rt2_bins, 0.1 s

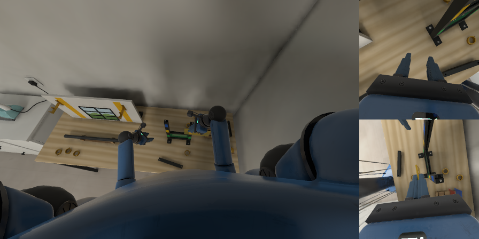R 383 -126 302, 13 42 -90, 96 -27 2, 3. L 449 146 132, 29 -41 -87, -82 -57 0, 42. Base. Camera 94 -11 989, 47 -8 -88, -16 -99 0

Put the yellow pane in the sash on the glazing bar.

0 134 143 138 126 126 129 255 128 128 128 128 128 128 141 128 128 128
